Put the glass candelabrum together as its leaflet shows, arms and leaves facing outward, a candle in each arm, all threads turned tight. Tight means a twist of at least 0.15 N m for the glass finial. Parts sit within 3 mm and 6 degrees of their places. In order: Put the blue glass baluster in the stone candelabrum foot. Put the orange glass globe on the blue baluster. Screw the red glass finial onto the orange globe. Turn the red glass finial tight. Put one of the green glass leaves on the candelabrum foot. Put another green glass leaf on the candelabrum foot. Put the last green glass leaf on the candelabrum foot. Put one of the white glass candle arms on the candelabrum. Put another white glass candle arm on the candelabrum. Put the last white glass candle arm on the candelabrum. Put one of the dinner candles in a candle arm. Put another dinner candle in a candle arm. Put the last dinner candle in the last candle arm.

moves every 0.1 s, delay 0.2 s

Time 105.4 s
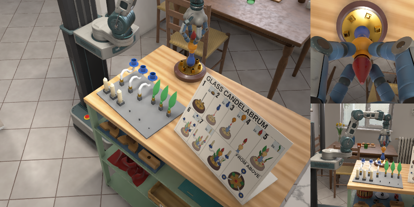C546 R544706556500600500461500592034t500473657i527500658m500526657r474500657e476638582

R500500500501470499500
R500500500500486499500
hold
R500500500
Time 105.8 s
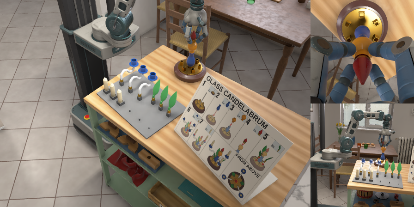C546 R544706556500600500418500558034t500473657i527500658m500526657r474500657e475638580

hold
Rt500504500i495500500m500495500r505500500
hold
Rt500504500i494500500m500495500r505500500
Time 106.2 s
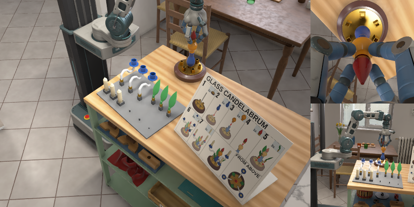C546 R544706556500600500418500557034t500473657i526500658m500526657r474500657e475638580

Rt500501500i498500499m500499499r501500499
Rt500504498i492500497m500493497r507500497
Rt500509496i485500493m500486493r514500493
Rt500512494i480500490m500481491r519500491
Rt500508496i485500492m500486493r514500493
R500499500500503500500
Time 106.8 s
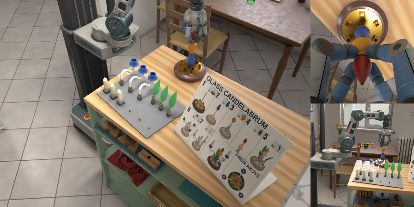C546 R544706556500600500418500557022t500479656i520500657m500520656r480500656e475638580

R500499500500514500500t500507497
R500499500500529500500
R500499500500543500500t500508497i484500492m500486493r515500493
R500499500500553500500t500510496i482500491m500483492r517500492
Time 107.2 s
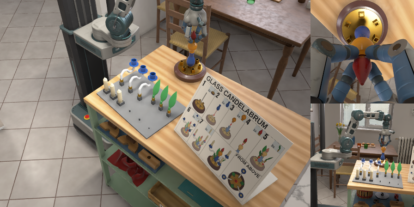C546 R544706556500600500423500564021t500480656i520500657m500519656r481500656e475638580

R500499500500557500500t500511495i480500489m500481490r519500490
R500499500500558500500t500512494i479500488m500480489r520500489
R500499500500559500500
R500499500500559501500
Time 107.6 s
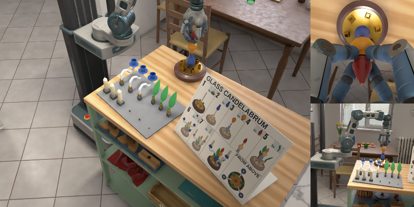C546 R544706556500600500484500599020t500480656i520500657m500519656r481500656e476637582

R500499500500558501500
R500499501500558500500
R499499501500558500500
R499499501500558500500
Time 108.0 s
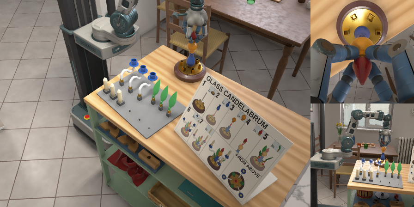C546 R544706556500600500572500569020t500480656i520500657m500519656r481500656e478637586

R500499501500559500500
R500499501500559500500
R500499501500558500500
R500499501501558500500e506501510
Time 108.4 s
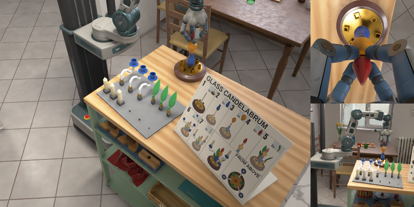C546 R544706556500600500600500501020t500480656i520500656m500519656r481500656e479637588

R500499501501558500500
R500499501500558500500
R500499501500558500500
R500499501500558500500
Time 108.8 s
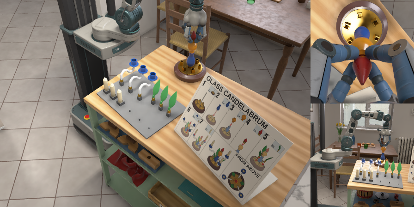C546 R544706556500600500567500425020t500480656i520500656m500519656r481500656e481637592

R500499501500558500500
R500499501500558500500
R500499501500558500500
R500499501500558500500
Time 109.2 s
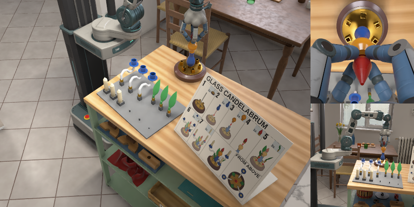C546 R543706556500600500477500403020t500480656i520500657m500519656r481500656e483637596

R500499501500559500500
R500499501500559500500
R500499501500558500500
R500499501500556500500
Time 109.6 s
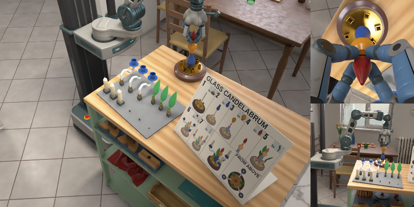C546 R543706556500600500417500444020t500480656i520500657m500519656r481500656e484638598

R500499501500549500500
R500499501500538500500
R500499500500522500500
hold
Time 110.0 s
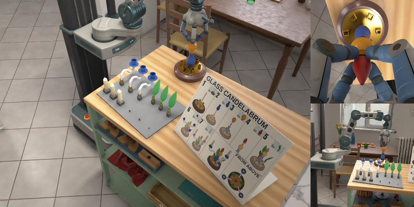C546 R543706556500600501402500521020t500480656i520500657m500519656r481500656e486638600

Rt500508496i483500491m500483491r517500491
Rt500506497i486500493m500487493r514500493
hold
hold
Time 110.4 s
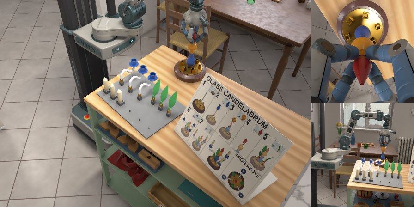C546 R543706556500600501408500539021t500480656i520500657m500519656r481500656e486638600

Rt500505498i489500495m500490495r510500495
Rt500502499i496500498m500496498r504500498
Rt500499500i501500500m500501500r499500500
Rt500497500i503500500m500503500r497500500
Rt500497500i503500500m500503500r497500500
hold
Ri503500500m500502500r497500500
R500500500t500498500m500503500r497500500
R500500500500498500500t500498501i503500500m500503501r497500501
R500500500500486500500t500498501m500503501
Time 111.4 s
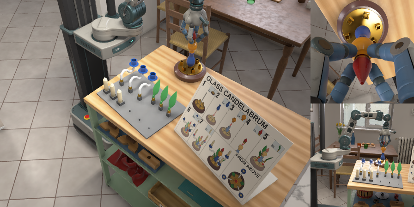C546 R543706556500600500408500539029t500476656i524500657m500523656r476500656e486638600

R500500500500471500500r498500501
R500500500500456500500
R500500500500446500500t500499500
R500500500500442500500
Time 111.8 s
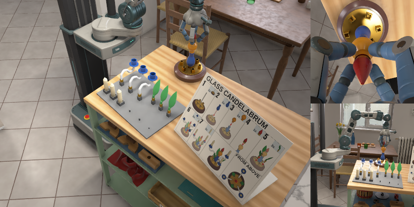C546 R544706556500600500402500519033t500474657i527500657m500526657r474500657e486638600

R500500500500441500500
R500500500500440500500
R499500500500440500500
R499500500500441500500
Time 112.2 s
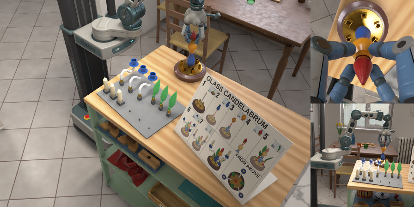C546 R544706556500600500419500441035t500473657i527500657m500526657r473500657e485638598

R500499500500441500500
R500500500501441500500
R500500499501441500500
R500500499500441500500
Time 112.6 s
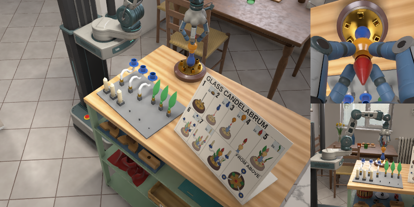C546 R544706556500600500493500400035t500473657i527500657m500526657r473500657e482637595

R500500500500441500500
R500500500500441500500
R500500500500441500500
R500500500500441500500
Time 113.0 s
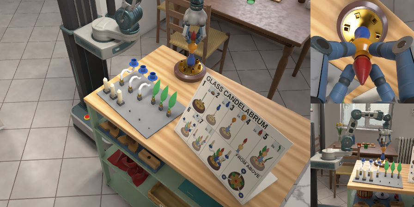C546 R544706556500600500571500430035t500473657i527500657m500526657r473500657e481637591

R500500500501442500500
R500500500501450500500
R499500499500462500500
R500500500500479500500
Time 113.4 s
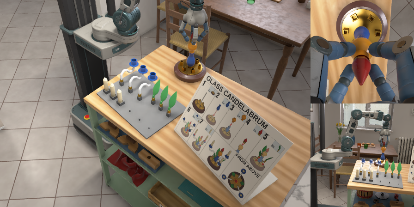C546 R544706556500600500600500509035t500473657i527500657m500526657r473500657e479637588

R500500500500492500500
R500500500500499500500
hold
hold
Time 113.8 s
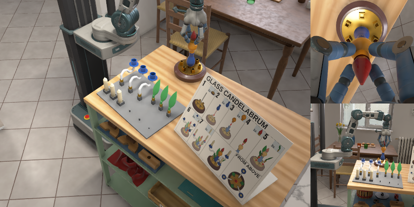C546 R544706556500600500590500544035t500473657i527500657m500526657r473500657e478637586

Rt500504500i496500500m500495500r505500500
hold
Rt500504500r505500500
Rt500504500i496500500m500497500r504500500
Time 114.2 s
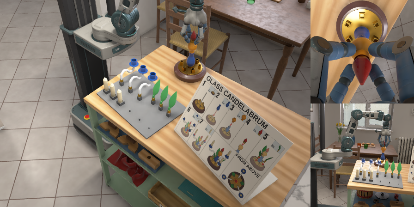C546 R544706556500600500590500544031t500474657i526500657m500525657r475500658e478637586

Rt500502499i497500499m500496498r504500498
Rt500506497i490500496m500490495r511500495
Rt500509495i486500493m500485492r516500492
Rt500508496m500486493
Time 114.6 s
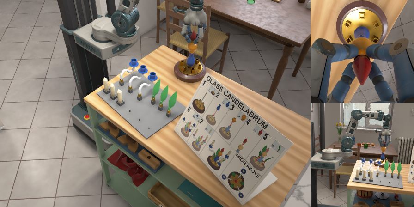C546 R544706556500600500590500544023t500479657i521500656m500521657r479500657e478637586

R500499500500508500500i488500494
R500499500500521500500m500487494r514500493
R500499500500537500500
R500499500500550500500t500508497i487500494m500486494r515500493e505499511
